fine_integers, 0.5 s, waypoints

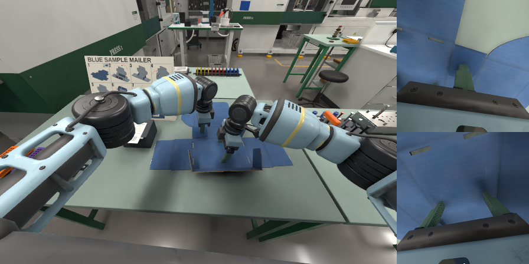R 528 -64 16, -2 17 -99, -99 -11 0, 92. L 627 28 25, 0 2 -100, 98 18 0, 0. Base. Head 5 46. Camera 192 7 461, 69 6 -72, 9 -100 0
52796,-6367,1610,-22544,20102,1927,9179,62668,2791,2528,-19964,-24034,-260,0,0,0,0,858,8029

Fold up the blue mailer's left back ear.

52812,-6430,-73,-22530,20100,1917,9188,62392,6444,7284,-20635,-23435,-217,6043,7,-17,-7,852,8028
